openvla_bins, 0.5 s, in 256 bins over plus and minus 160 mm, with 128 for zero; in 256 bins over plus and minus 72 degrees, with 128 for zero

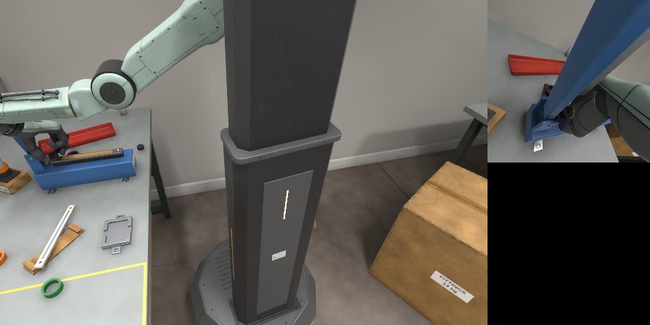R -629 -28 950, 0 76 65, 35 -61 71, 33, tips 20 30 149, 31 82 150, 8 82 150, -13 49 80. Base. Camera 1508, 0 -76 -65

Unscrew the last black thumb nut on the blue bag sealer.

128 128 128 127 128 127 54 128 132 128 128 124 128 128 123 128 128 128 128 128 128 128
